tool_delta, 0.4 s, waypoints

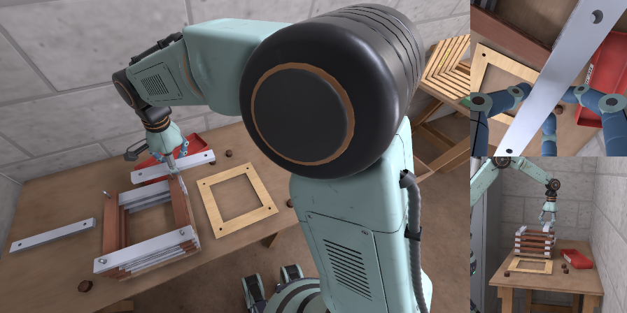R -181 462 330, 0 100 -2, -35 2 94, 35, tips 0 -31 147, 20 12 145, -20 12 145. Base. Head -13 53. Camera 681, 0 80 61, 100 0 0

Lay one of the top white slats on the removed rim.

R355490511500500499485t500513495i501493499m501492498 B500500500
